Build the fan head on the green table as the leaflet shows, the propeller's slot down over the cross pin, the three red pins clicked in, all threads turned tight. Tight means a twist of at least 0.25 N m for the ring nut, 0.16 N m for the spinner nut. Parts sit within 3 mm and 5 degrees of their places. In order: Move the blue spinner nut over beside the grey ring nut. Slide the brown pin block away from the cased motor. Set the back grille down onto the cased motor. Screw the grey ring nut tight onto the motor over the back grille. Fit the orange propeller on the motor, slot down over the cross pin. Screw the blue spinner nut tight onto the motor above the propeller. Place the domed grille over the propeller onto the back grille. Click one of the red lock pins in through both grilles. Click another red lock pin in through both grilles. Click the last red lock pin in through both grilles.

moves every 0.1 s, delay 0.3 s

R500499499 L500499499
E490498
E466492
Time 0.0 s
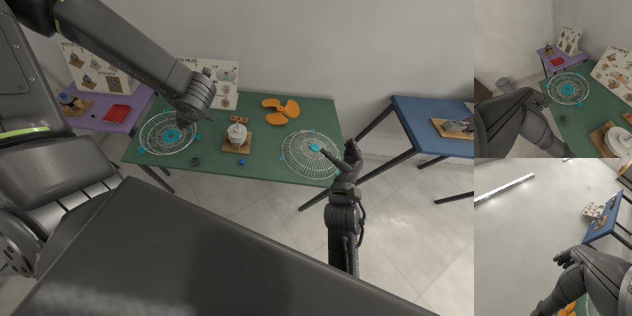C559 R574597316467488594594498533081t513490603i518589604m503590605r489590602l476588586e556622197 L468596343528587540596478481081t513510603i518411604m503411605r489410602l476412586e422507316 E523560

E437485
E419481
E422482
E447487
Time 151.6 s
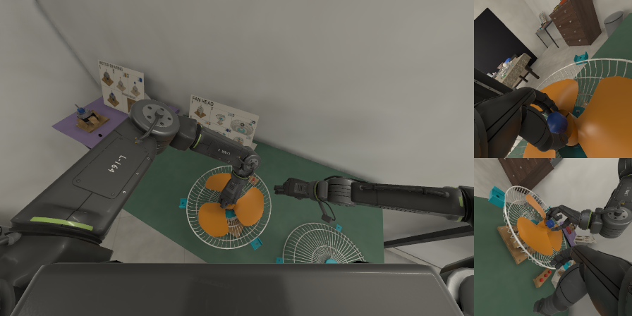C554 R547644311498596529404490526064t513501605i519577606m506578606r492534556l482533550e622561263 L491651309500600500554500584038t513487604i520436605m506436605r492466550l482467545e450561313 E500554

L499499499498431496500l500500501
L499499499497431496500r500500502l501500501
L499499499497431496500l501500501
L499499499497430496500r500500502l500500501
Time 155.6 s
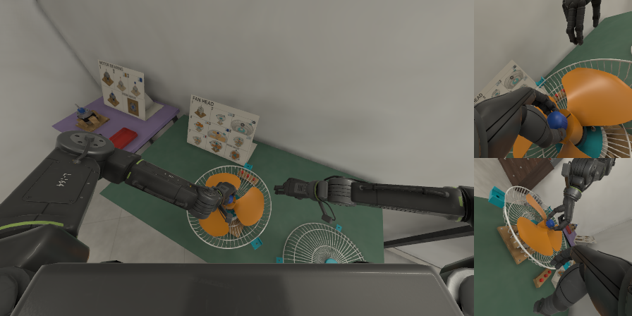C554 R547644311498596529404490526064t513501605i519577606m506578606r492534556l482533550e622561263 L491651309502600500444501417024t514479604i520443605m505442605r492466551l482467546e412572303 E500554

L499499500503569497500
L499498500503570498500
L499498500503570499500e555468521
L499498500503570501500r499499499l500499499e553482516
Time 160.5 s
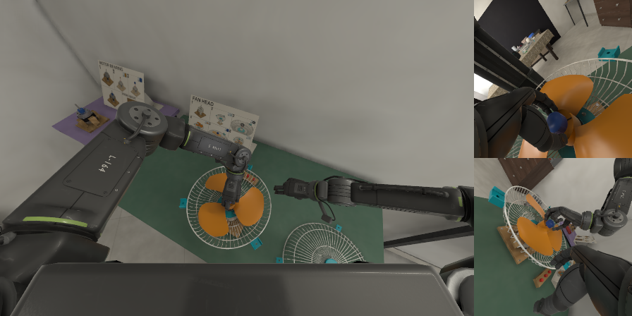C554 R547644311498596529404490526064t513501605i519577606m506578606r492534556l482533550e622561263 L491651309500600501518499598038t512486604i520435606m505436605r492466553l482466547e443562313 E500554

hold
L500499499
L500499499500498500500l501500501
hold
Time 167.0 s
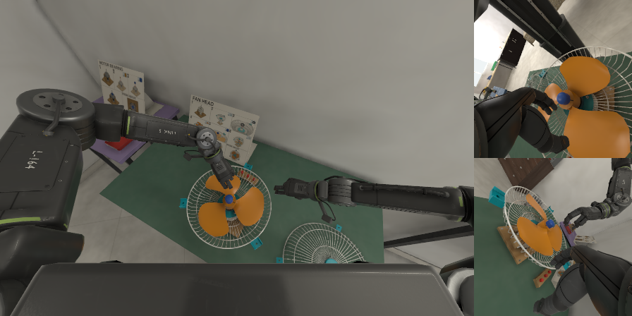C554 R547644311498596529404490526064t513501605i519577606m506578606r492534556l482533550e622561263 L487636325512596526448484584046t513490604i520432605m505431605r492465555l481467549e416551308 E500554

L494493527499464488500
L494493527499464488500
L494492528498464488500
L494492528498464488500
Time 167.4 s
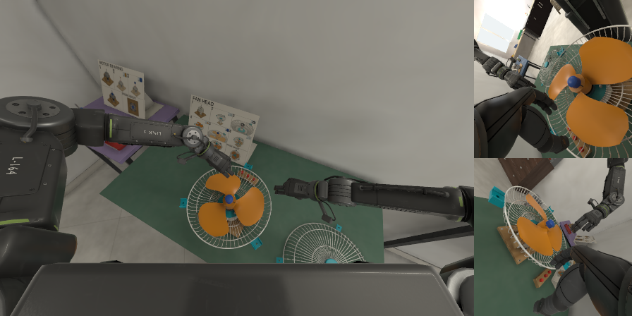C554 R547644311498596529404490526064t513501605i519577606m506578606r492534556l482533550e622561263 L485634334513594531418493557046t513490604i520432605m505431605r492466555l482467550e408552304 E500554

L495492528498464487500
L495492527499464487500
L495493525499467488500
L496493522500472490500
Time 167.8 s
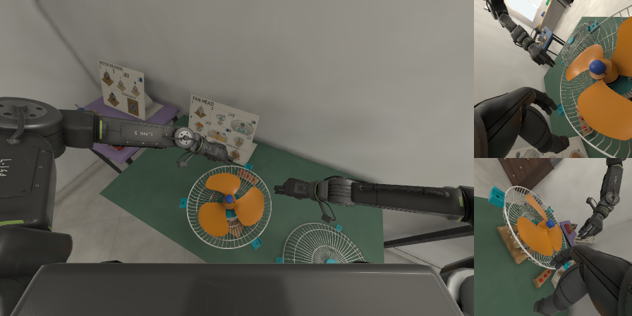C554 R547644311498596529404490526064t513501605i519577606m506578606r492534556l482533550e622561263 L483632343512594533402505520046t513490604i520432605m505431605r492466555l482467550e404551302 E500554

L497495515500481493500
L497497508
hold
L498500500500498500500
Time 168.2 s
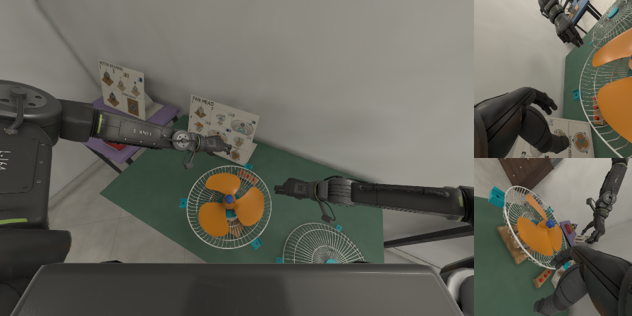C554 R547644311498596529404490526064t513501605i519577606m506578606r492534556l482533550e622561263 L482630351512593536403518485046t513490604i520432605m505431605r492466555l482467550e406545303 E500554

L499500499
hold
hold
hold
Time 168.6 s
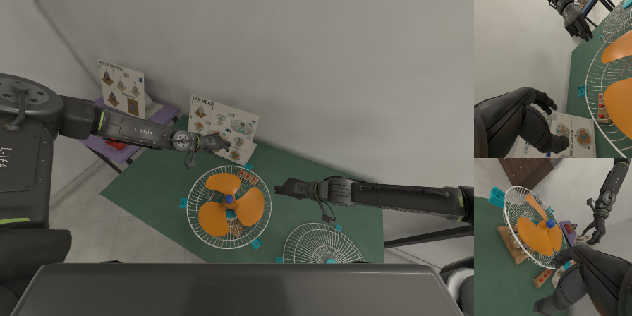C554 R547644311498596529404490526064t513501605i519577606m506578606r492534556l482533550e622561263 L482630353512592537404520479046t513490604i520432605m505431605r492466555l482467550e408543304 E500554

B500502495
B500507485
B501512475
B501516465
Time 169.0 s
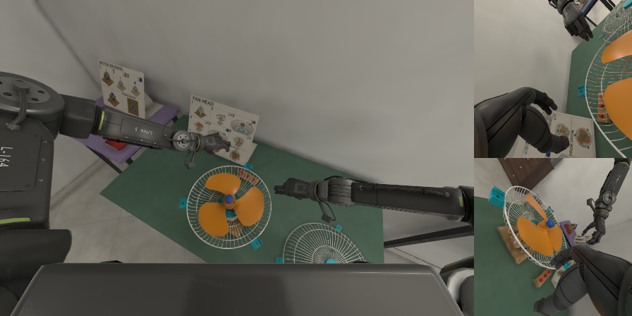C554 R547644311498596529404490526064t513501605i519577606m506578606r492534556l482533550e622561263 L482630353511592536404520479046t513490604i520432605m505431605r492466555l482467550e408542304 E500554

B501519456
B501523448
B502527440
B503530434
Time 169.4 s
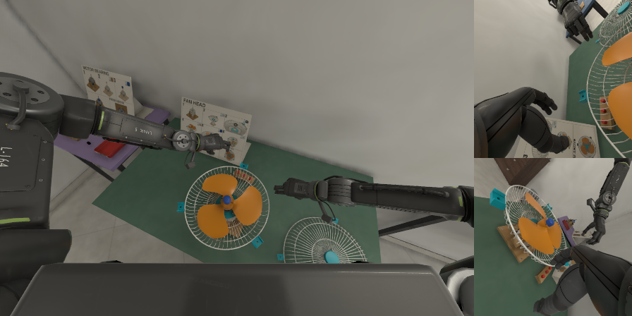C554 R547644311498596529404490526064t513501605i519577606m506578606r492534556l482533550e622561265 L481630353511592537404520479046t513490604i520432605m505431605r492466555l482467550e408542303 E500554

B503532429
B503534425
B503535422
B503535421
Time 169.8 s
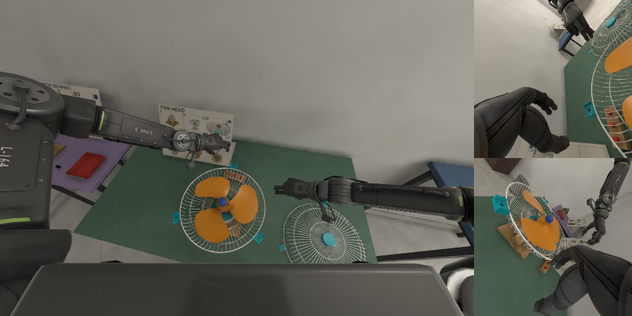C554 R547644311498596529404490526064t513501605i519577606m506578606r492534556l482533550e622561267 L482630353511592537404520479046t513490604i520432605m505431605r492466555l482467550e408542302 E500554

B503535421
B503534423
B503533426
B503531431
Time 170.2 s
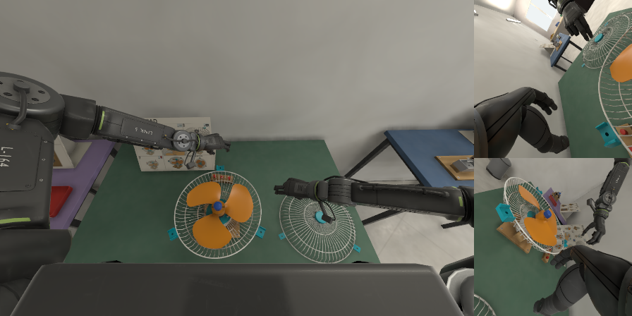C554 R547644311498596529404490526064t513501605i519577606m506578606r492534556l482533550e623561267 L482630353511592537404520479046t513490604i520432605m505431605r492466555l482467550e408542302 E500554

B502529437
B502526443
B502522451
B501518460
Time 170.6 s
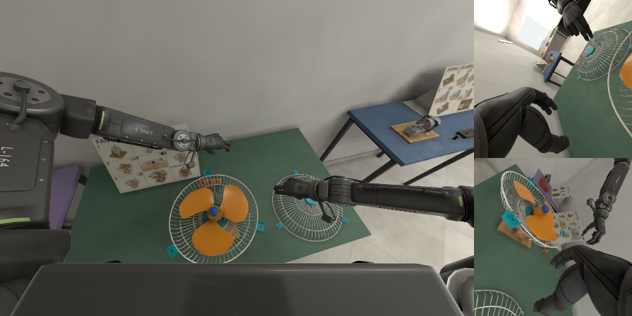C554 R547644311498596529404490526064t513501605i519577606m506578606r492534556l482533550e623561266 L482630353511592536404520479046t513490604i520432605m505431605r492466555l482467550e408542302 E500554

B500514469
B500509479
B500504489
hold
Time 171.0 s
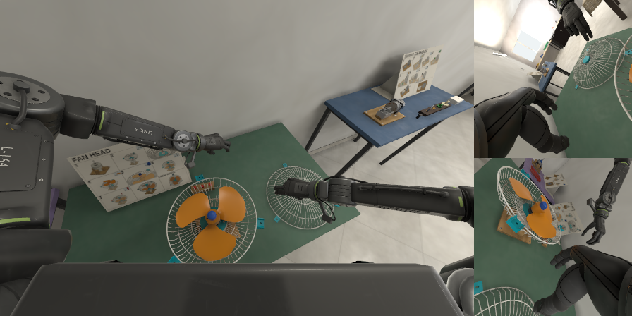C554 R547644311498596529404490526064t513501605i519577606m506578606r492534556l482533550e623561264 L482630353511592536404520479046t513490604i520432605m505431605r492466555l482467550e409542303 E500554

hold
hold
hold
R499500499500499499500t500499500i500501500
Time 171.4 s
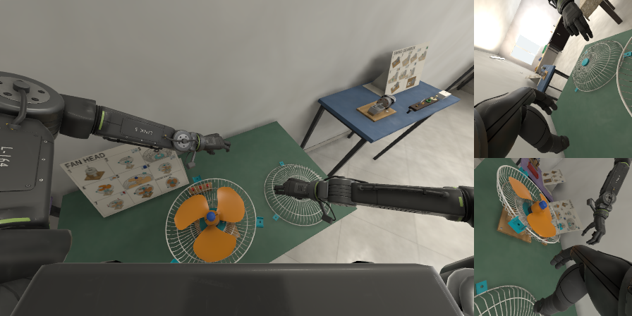C554 R547644311498596529404490526064t513501605i519577606m506578606r492534556l482533550e622561263 L482630353511592537404520479046t513490604i520432605m505431605r492466555l482467550e409542304 E500554

R503502501497493495500t500497500i500503500m500503500e495487517
R508505504493488491500
R511508509492488491500e481466545
R513510515492491493500e478471544
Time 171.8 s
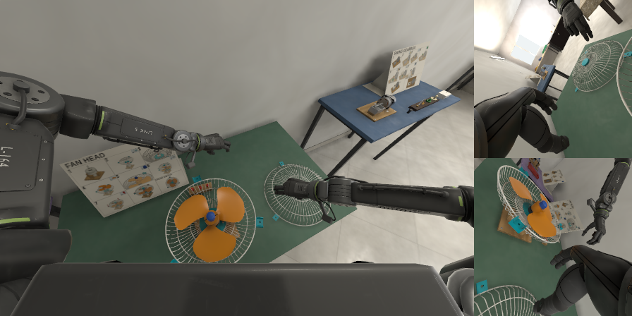C554 R547644311498596529404491525065t513501604i520578606m506578606r492534556l482533550e622561263 L482630353511592537404520479046t513490604i520432605m505431605r492466555l482467550e409542304 E500554

R512511518494495495500e481483534
R511512520495497496500
R510514522495500498500
R510517524495502500500
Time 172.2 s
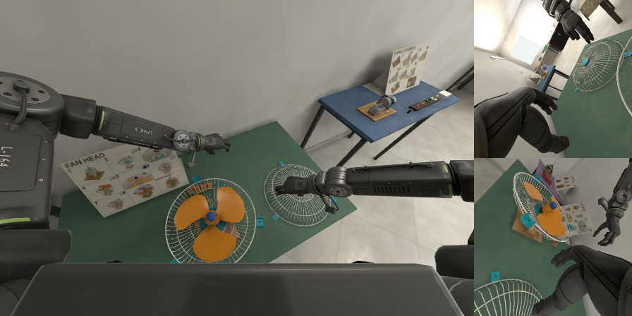C554 R550647313503598521401500513070t513498604i520580606m506581606r492534556l482533550e618553274 L482630353511592536404520479046t513490604i520432605m505431605r492466555l482467550e409542304 E500554

R512523531495506503500e497539498
R516529538496510505500
R523534539498512505500
R530536536499510504500
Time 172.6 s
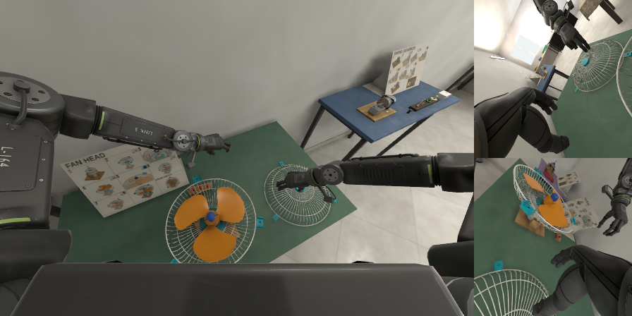C554 R554653321505599515401503513070t513498604i520580606m506581606r492534556l482533550e615555279 L482630353511592537404520479046t513490604i520432605m505431605r492466555l482467550e409542304 E500554

R539536526499503502500
R545534516498495501500
R546529506497489500500
R542523499497486500500
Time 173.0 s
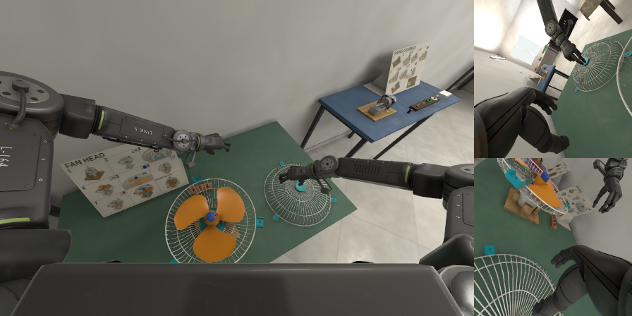C554 R561663333502599511403499523070t513498604i520580606m506581606r492534556l482533550e613568278 L482630353511592537404520479046t513490604i520432605m505431605r492466555l482467550e409542304 E500554

R529515496498489500500
hold
hold
hold
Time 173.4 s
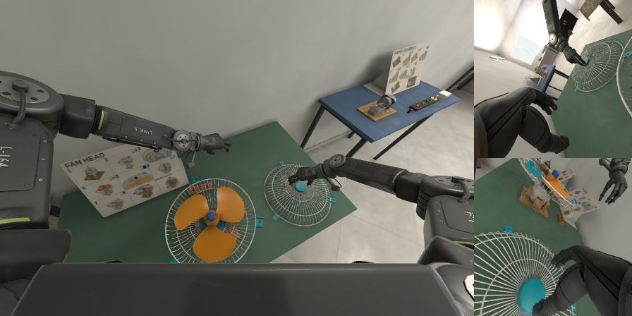C554 R575672336500600507401499512070t513498604i520580606m506581606r492534556l482533550e609579277 L482630353511592537404520479046t513490604i520432605m505431605r492466555l482467550e408542304 E500554

R500499499
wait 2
R500507500t500505500i500496500m500496500
R500514500500500499500e489509507
R500520500t500505500m500496500e485513508
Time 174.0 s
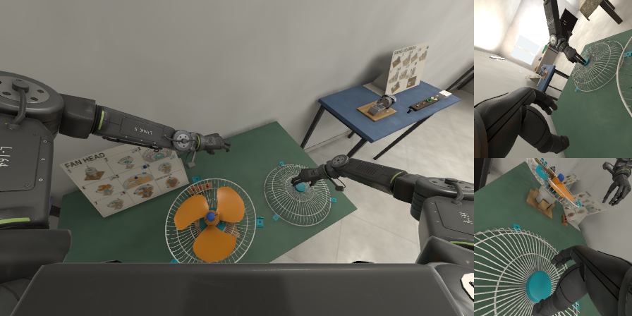C554 R578674335500600507400499509070t513498604i520580606m506581606r492534556l482533550e608581278 L482630353511592537404520479046t513490604i520432605m505431605r492466555l482467550e409542304 E500554

R500520500t500505500i500496500m500495500
R499515499t500505500i500496500m500495500
Rt500505500i500496500m500495500
Rt500504500i500496500m500495500
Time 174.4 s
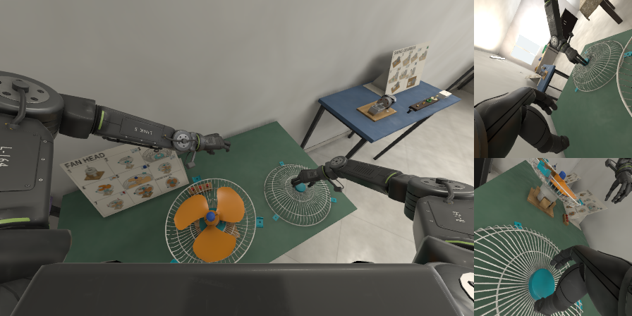C554 R578677335500600507400500509062t513503605i519576606m506577606r492534556l482533550e605583279 L482630353511592537404520479046t513490604i520432605m505431605r492466555l482467550e409542304 E500554

Rt500504500i500496500m500495500
Rt500504500i501495500m500495500
Rt500499500m500495500
Rm500495500
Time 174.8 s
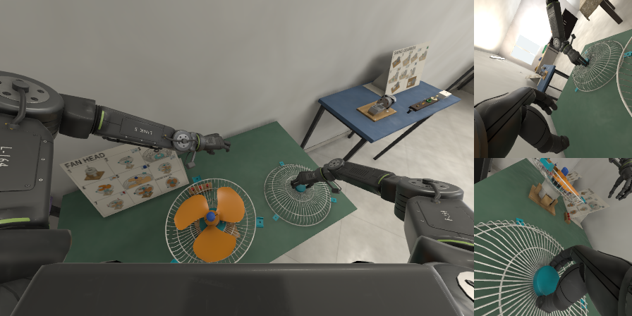C554 R578681336500600507400500509053t513507605i519573605m506572606r492534556l482533550e603586280 L482630353511592537404520479046t513490604i520432605m505431605r492466555l482467550e409542304 E500554

Ri500495500m500495500
Rm500494500
Ri500495500m500499500
Ri500495500
Ri500495500
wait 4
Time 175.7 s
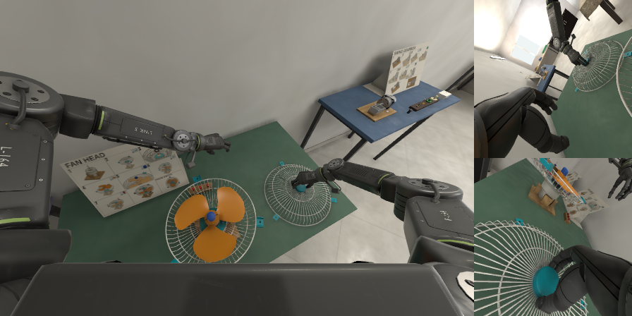C554 R578681336500600507400499509050t513506604i520570605m506566606r492534556l482533550e603586280 L482630353511592537404520479046t513490604i520432605m505431605r492466555l482467550e409542304 E500554

hold
R502500499t500506500i500497500m500497499
R502494499t501518498i499491499m499491497r500500498l500500498
R502487499t502529495i499486498m499486496
R501480499t502530494i499487498m499483495r500500497
R499477498t502531493i499486498m500481495l501500498
R499481498i499485497r500500498
Rr500500498l501500498
R499494499t501531492i498486498r500500498l500500498
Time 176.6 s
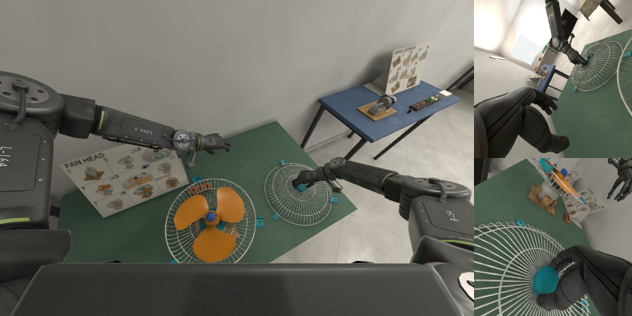C554 R578678335501600507400500509044t513510605i520566605m505566605r492534554l482533548e605584279 L482630352511592536404520479046t513490604i520432605m505431605r492466555l482467550e408542304 E500554

hold
Rt501532492i498487498r500500498l500500498
hold
R499498499r499500498
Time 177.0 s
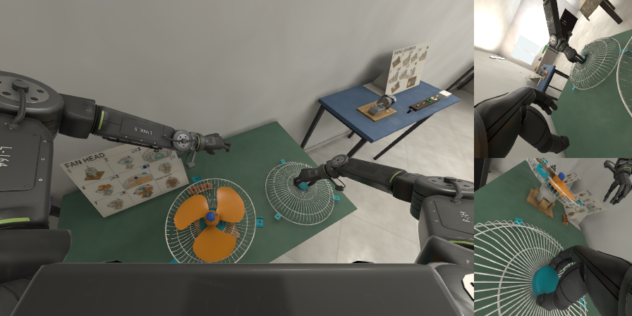C554 R578674335501600507400500509043t513509605i520565605m505565606r492534551l483533546e608581278 L482629353511592537404520479046t513490604i520432605m505431605r492466555l482467550e409542304 E500554

hold
R499498499
R498498499r500501499l500501499
hold
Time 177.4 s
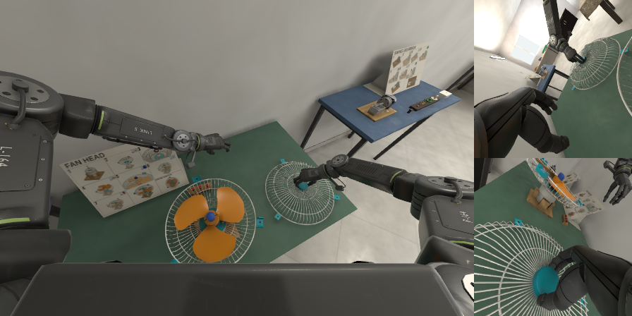C554 R578674335501600507400500509043t512510605i520565605m505565606r492534549l483533544e607581278 L482630352511592537404520479046t513490604i520432605m505431605r492466555l482467550e408542304 E500554

hold
hold
R494482492500498500500
R489466484499497500500e518473492
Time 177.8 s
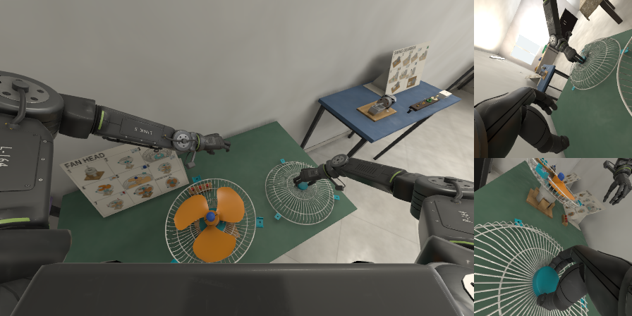C554 R578674335501600507400500509043t512510605i520565605m505565606r492534548l482534543e607581278 L482630352511592537404520479046t513490604i520432605m505431605r492466555l482467550e408542304 E500554

R484450477498496501500
R480443472498495501500
R477439469498494501500
R473439468499494501500
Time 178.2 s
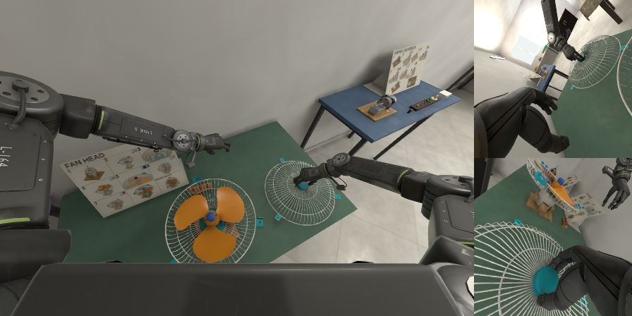C554 R576668333501600506400500507043t512510605i520565605m505565606r492535548l482534543e610577277 L482630352511592536404520479046t513490604i520432605m505431605r492466555l482467550e408542304 E500554

R469441467499494501500
R465443466500494501500e513473482
R460448466500495500500e509477487
R454453466500496500500
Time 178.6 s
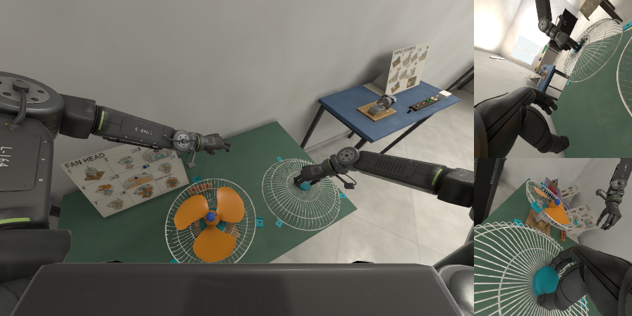C554 R569650324500600505400500501043t512510605i520565605m505565606r492535548l482534543e618565270 L482630353511592536404520479046t513490604i520432605m505431605r492466555l482467550e408542304 E500554

R448460466500497500500
R442467467499497501500
R438475469
R435482471
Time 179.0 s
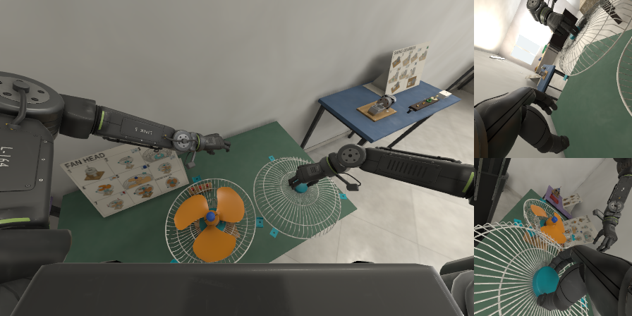C554 R556634314500600506400500495043t512510605i520565605m505565606r492535548l482534543e622558264 L482630353511592536404520479046t513490604i520432605m505431605r492466555l482467550e408542304 E500554

R433488473498500501500
R431492475e470503549
R429496477498500501500
R429499479498501501500
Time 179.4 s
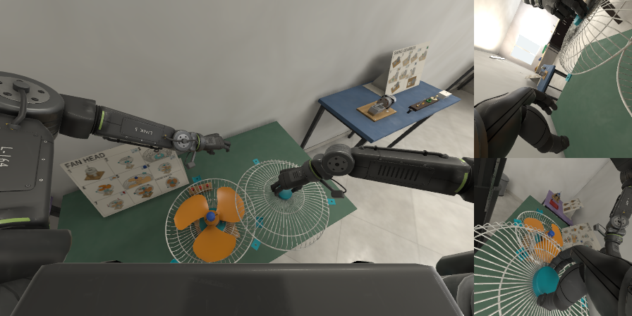C554 R537626305500600505400500493043t512510605i520565605m505565606r492535548l482534543e620556269 L482630353511592537404520479046t513490604i520432605m505431605r492466555l482467550e409542304 E500554

R428501481
R428502483
R427501484
R427500486
